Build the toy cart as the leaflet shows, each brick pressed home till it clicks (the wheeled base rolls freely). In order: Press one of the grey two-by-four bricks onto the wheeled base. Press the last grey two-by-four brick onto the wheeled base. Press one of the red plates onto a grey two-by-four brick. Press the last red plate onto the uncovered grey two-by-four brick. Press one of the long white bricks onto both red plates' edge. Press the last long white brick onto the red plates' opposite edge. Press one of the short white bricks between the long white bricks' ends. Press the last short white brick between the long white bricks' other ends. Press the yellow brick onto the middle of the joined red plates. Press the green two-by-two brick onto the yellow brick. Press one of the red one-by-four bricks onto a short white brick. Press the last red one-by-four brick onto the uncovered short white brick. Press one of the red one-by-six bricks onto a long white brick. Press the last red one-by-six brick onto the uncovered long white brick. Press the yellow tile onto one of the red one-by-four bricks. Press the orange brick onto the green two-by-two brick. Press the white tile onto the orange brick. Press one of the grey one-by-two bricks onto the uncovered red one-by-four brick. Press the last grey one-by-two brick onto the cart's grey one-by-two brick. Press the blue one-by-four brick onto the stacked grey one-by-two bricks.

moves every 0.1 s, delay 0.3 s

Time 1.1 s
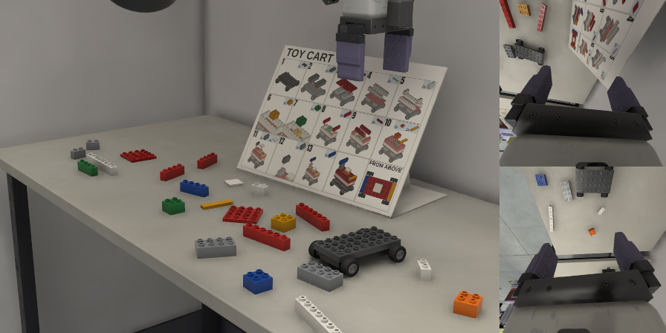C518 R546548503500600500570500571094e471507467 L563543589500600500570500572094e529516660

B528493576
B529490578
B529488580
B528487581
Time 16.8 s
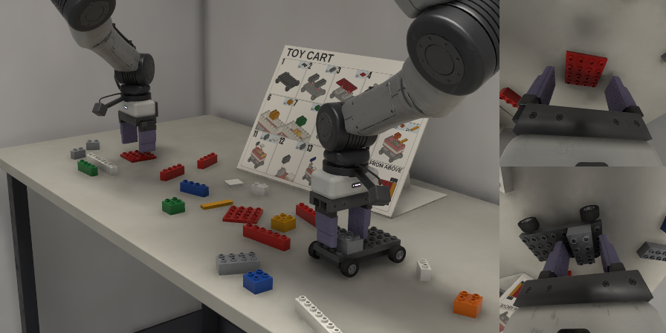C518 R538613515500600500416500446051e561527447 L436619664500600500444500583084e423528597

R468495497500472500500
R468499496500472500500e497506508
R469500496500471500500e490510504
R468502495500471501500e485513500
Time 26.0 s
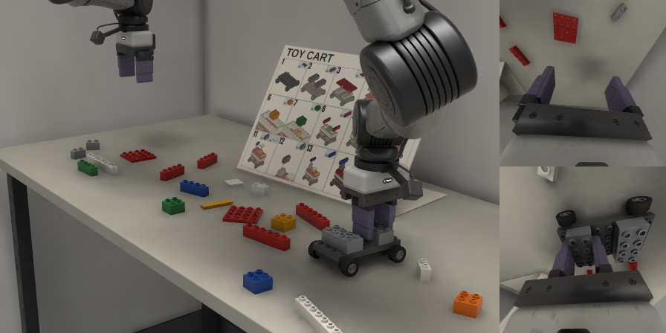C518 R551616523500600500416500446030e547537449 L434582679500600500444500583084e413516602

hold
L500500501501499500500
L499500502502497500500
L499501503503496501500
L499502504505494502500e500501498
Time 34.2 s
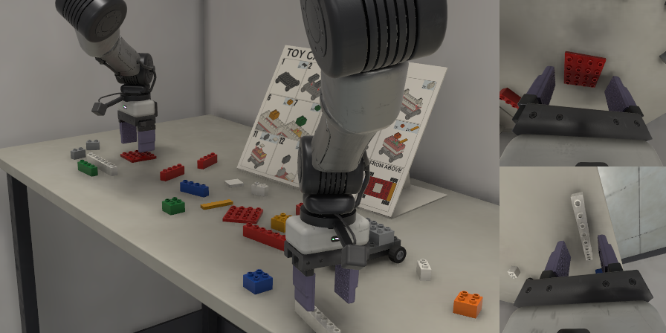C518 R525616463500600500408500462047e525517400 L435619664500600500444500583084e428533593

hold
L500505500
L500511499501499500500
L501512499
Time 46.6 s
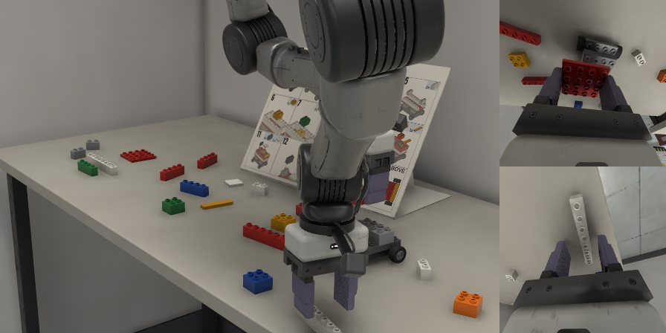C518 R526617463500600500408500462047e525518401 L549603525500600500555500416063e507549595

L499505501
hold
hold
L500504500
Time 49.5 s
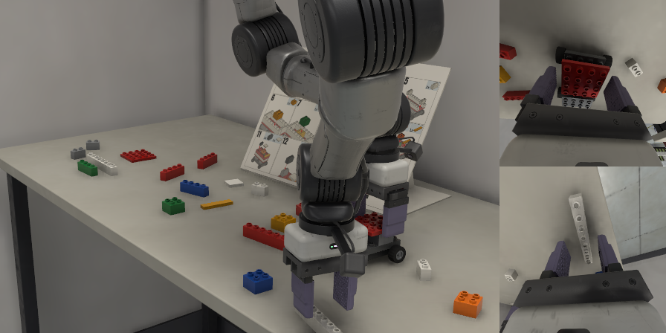C518 R525618463500600500408500462047e525518401 L551612523501600500554500416080e508549591

L496456531500500501500
L493457540
L494461548
L493467552
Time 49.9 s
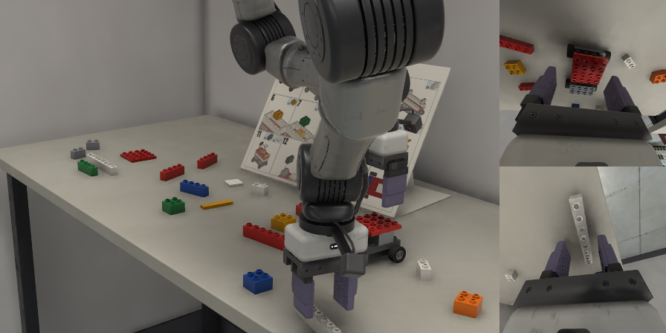C518 R525618463500600500408500462047e525518401 L550597530501600500554499416080e507549600

L492475552
L493484547e486487540
L495493536e487489529
L497501522
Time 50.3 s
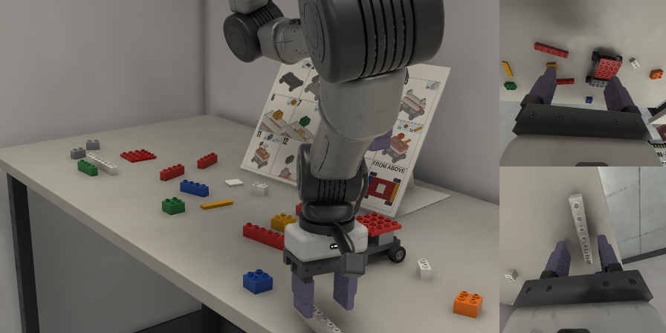C518 R525618463500600500408500462047e525518401 L547582552501600500554499416080e503544620

L498505510
L500503503
hold
hold
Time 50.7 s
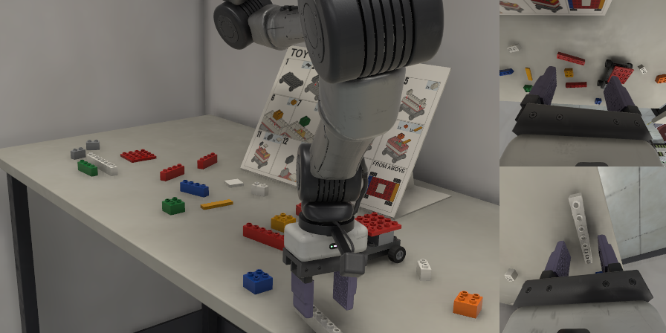C518 R525618463500600500408500462047e525518401 L546581562500600500554500416080e499541628

R500492500
R500481499
R501466494 L500500500
R502454489
R503448483
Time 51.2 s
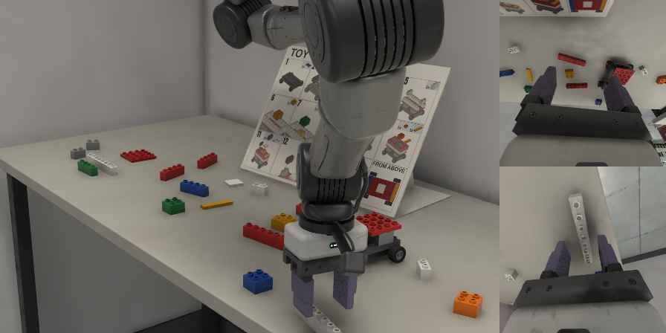C518 R525615463500600500408500462047e525516399 L546582563500600500554500416080e499541629

R503448478
R503455477
R504465478
R503478483
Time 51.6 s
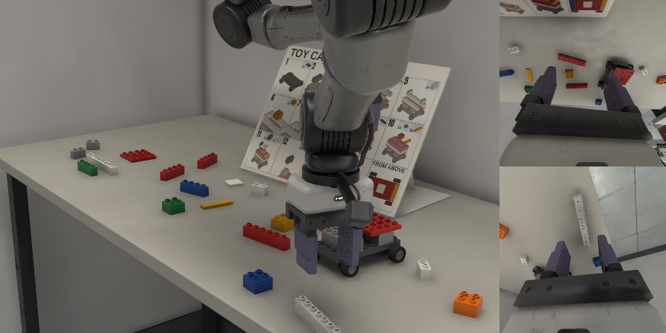C518 R526595457500600500408500462047e524500389 L546582563500600500554500416080e498541629

R502490488
R501497494
hold
hold
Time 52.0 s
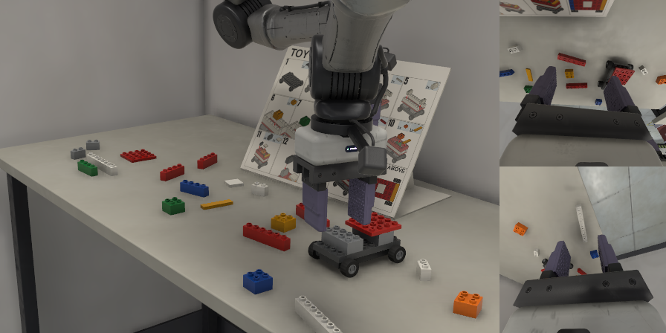C518 R527582449500600500408500462047e522488383 L546582563500600500554500416080e498541629

R500500500
R500496500e502495500 L500496500e500495500
R500489500e502489500 L500489500e500489500
R500487500e501486500 L501487500e500487500
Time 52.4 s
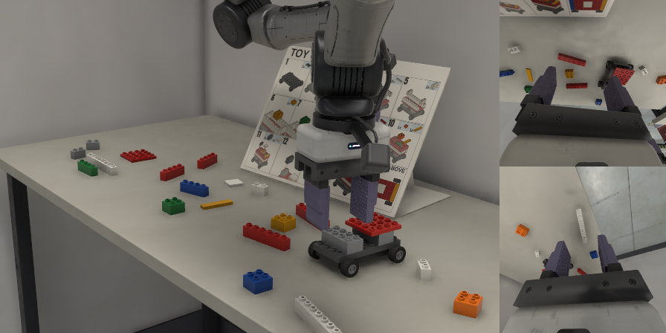C518 R527582448500600500408500462047e522487383 L546582563500600500554500416080e498541629

R500491500e500491500 L500491500e500491500
R500497500
hold
hold
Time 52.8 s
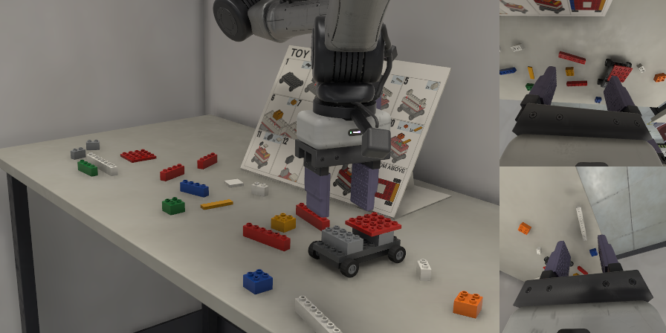C518 R528577448500600500408500462047e522482383 L546577563500600500554500416080e499536629

hold
B500501499
B498504491
B494511476
B489519459
B484525446
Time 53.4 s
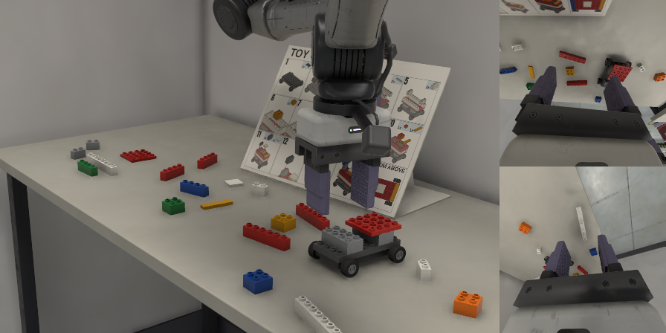C518 R527577448500600500407500462047e520482383 L546577563500600500554500416080e499536630

B481528437
B479528433
B478526435
B480523443
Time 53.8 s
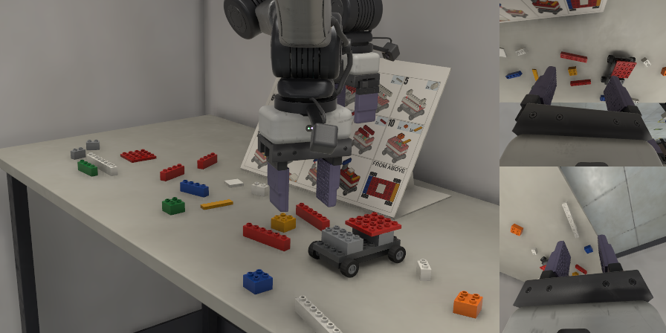C518 R514577450500600500404500472047e501482386 L544577562500600500544500410080e505536634

B483517454
B488510470
B495504487
L502500499
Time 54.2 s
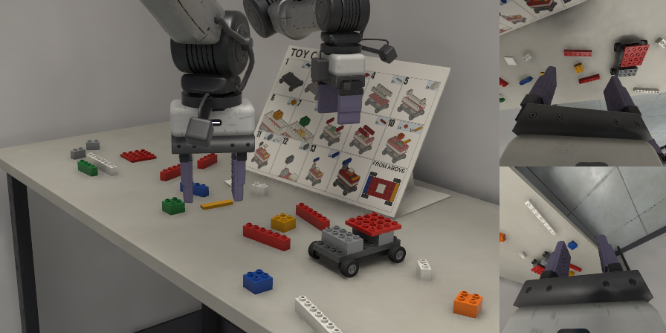C518 R485577458500600500400500493047e457482398 L539577561500600500524500403080e516536639

hold
hold
hold
hold
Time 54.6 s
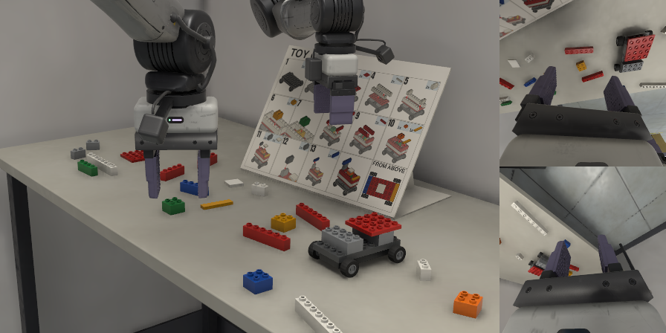C518 R480577459500600500400500497047e452482400 L538577560500600500521500402080e517536639

hold
L494499506500500500504
L485498515
L472500528500499500500
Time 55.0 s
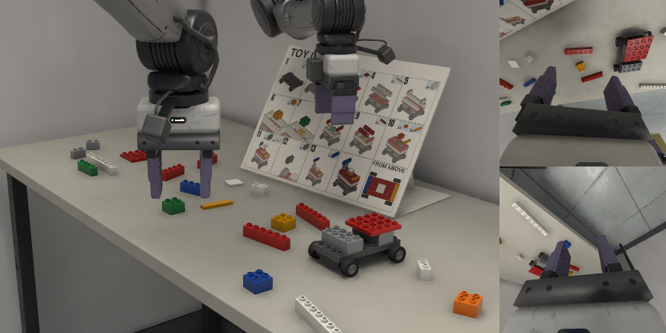C518 R480577459500600500400500497047e453482399 L538577560500600500521500402080e517536639

L462502538500497500500
L456504545500496500500
L454505546500495500500
L453506546500494500500e466469545
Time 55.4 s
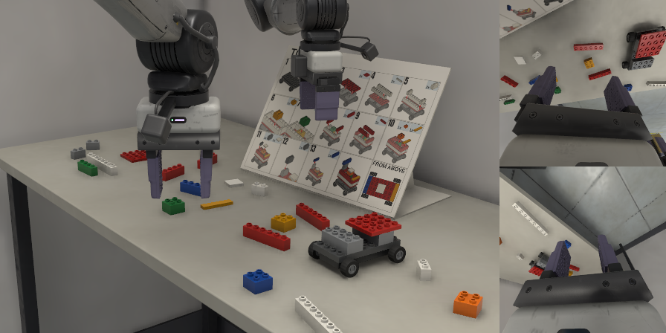C518 R480577459500600500400500497047e452482400 L529577568500600500522500402084e513534646

L453507546500494500500e468465542
L454507546500495501500e474461539
R500500500 L455508546500495501500e480458535
L455509546500494500500
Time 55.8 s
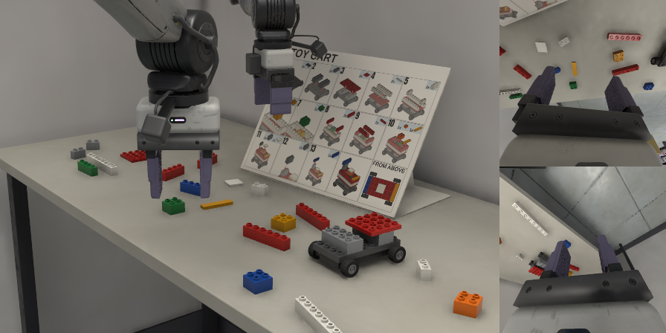C518 R480577459500600500400500497047e452482400 L509579588501600500530499405084e499523666

L454510546500494500500
L454511546500495500500
L455512546501495500500
L455514545501494500500
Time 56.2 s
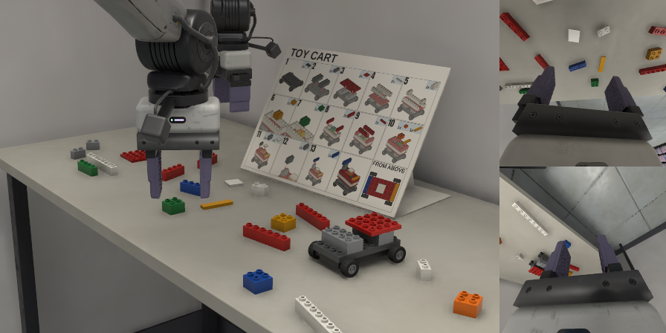C518 R480577459500600500400500497047e452482400 L487583611500600499539499408084e488501684

L455515544500494500500
L456516545500495500500
L456518545500495500500
L456521544500494500500
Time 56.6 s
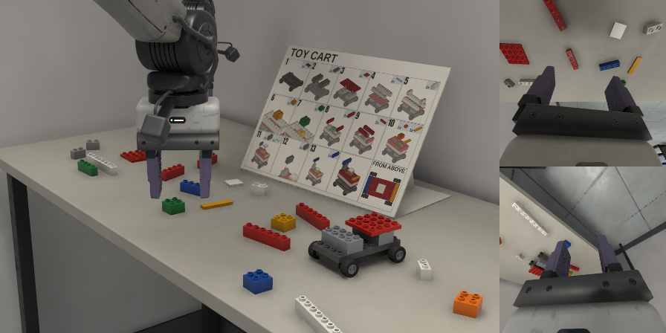C518 R480577459500600500400500497047e452482400 L470589628500600500545500411084e485491689

L457524543500494501500
L460529540500496500500
L464534537501497500500
L472537527
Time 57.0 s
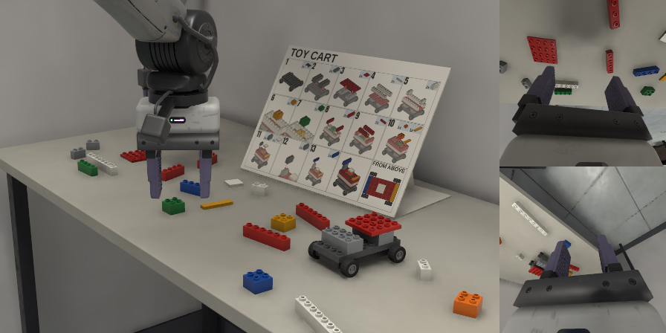C518 R480577459500600500400500497047e452482400 L448599650500600499553499415084e476486690

L482536517
L493529508
L498519503500499500500
L501509501
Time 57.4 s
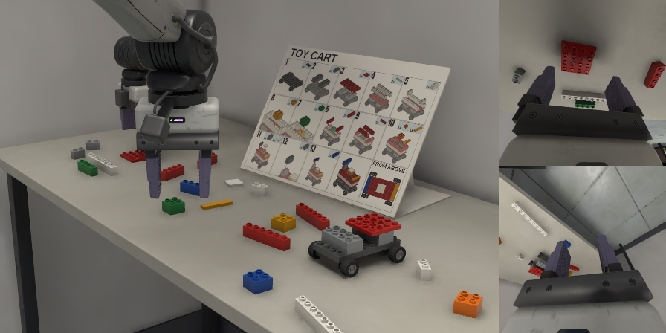C518 R480577459500600500400500497047e452482400 L435614663500600500556500417084e464494684

hold
hold
hold
L502505500
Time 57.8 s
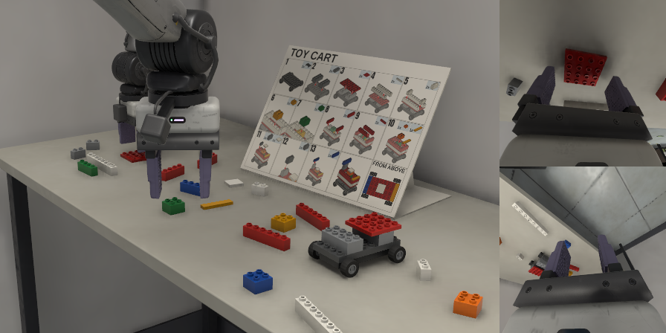C518 R480577459500600500400500497047e452482400 L435619664500600500556500417084e461497681

L503511501500501500500
L502512501
L501511501
L500508500
L500506500
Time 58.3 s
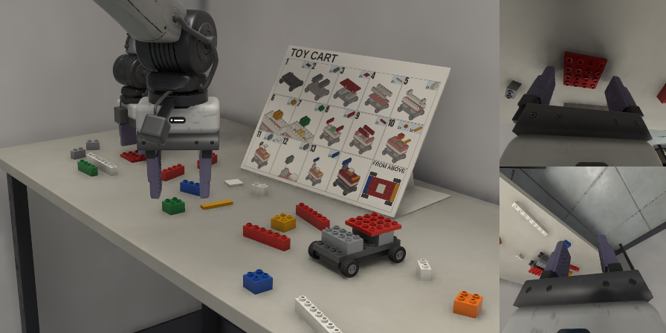C518 R480577459500600500400500497047e452482400 L436622664500600500556500417084e461500680

hold
hold
hold
R500500500500500500488 L500500499500500500460
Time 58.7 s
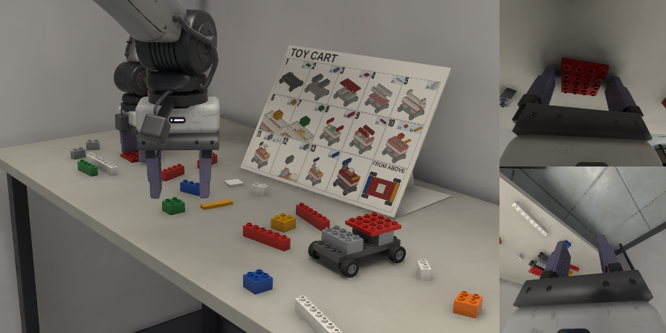C518 R480577459500600500400500497047e452482400 L436625664500600500556500417084e460502678

L500500499500500500460
L500500500500500500460
hold
L500500500500500500460
L500500500500500500460
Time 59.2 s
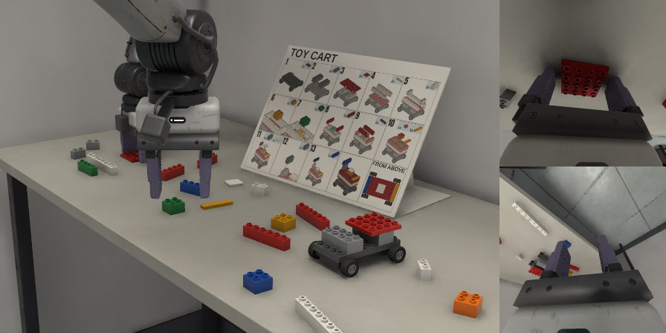C518 R480577459500600500400500497047e452482400 L436625664500600500556500417084e460502678

L500500500500500500460
L500500500500500500490
R501500500 L500499500500500500490
R505501500 L501491499500500500490
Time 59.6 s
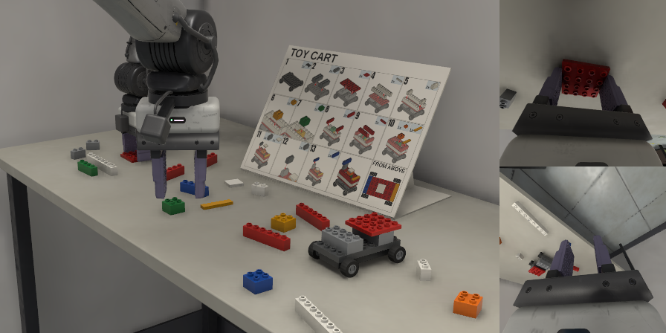C518 R480577459500600500400500497035e452482400 L436625664500600500556500417063e460502678

R512503501500499500500 L504481495
R524507502500497500500 L514473481
R533511503500495500500 L524470465
R537515503500493500500 L532473454
R537517503500492500500 L536478449
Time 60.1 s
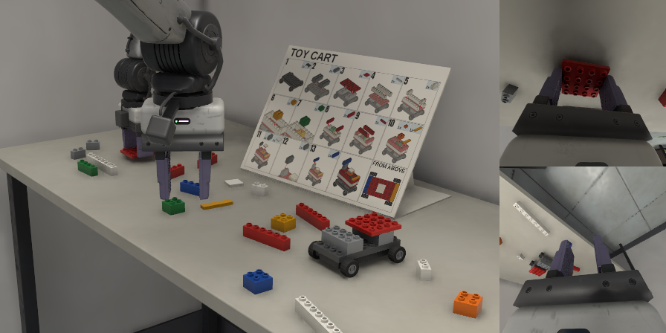C518 R484578459500600500400500496035e455485400 L437620662500600500556500417063e464497682

R537519503500492500500 L537482446
R536521502500492499500 L538485445500501500500
R534523502500492499500 L538488444
R533524503500492500500 L538490444
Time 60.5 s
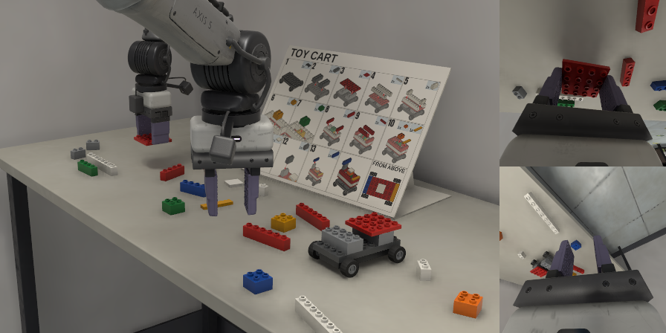C518 R498584460499600500401500487035e462492403 L449609645500600500556500417063e472496685

R531527503500492500500 L537491445
R528529502500492500500 L538492445
R524533502500492500500 L538493444
R520534501499493499500 L538493444
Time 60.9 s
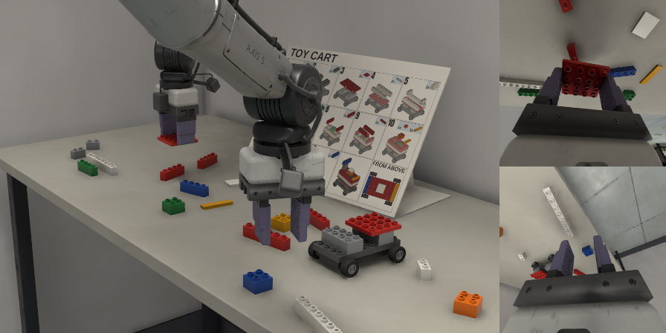C518 R515595462500600500404500473035e476503409 L467603618500600500555500416063e477507679

R512532501 L538494445
R505528501500499500500 L538495445500501500500
R501520500 L538496444
R501512499 L539496444
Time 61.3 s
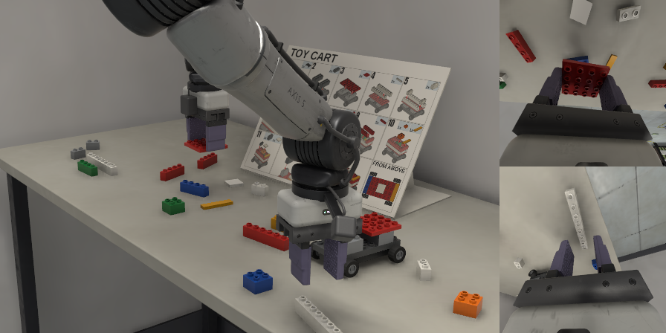C518 R524608462500600500407500463035e482509415 L482600597500600500555500416063e480519670

R500505500 L539497444
R500501500 L538498445
L538499445
L538500444
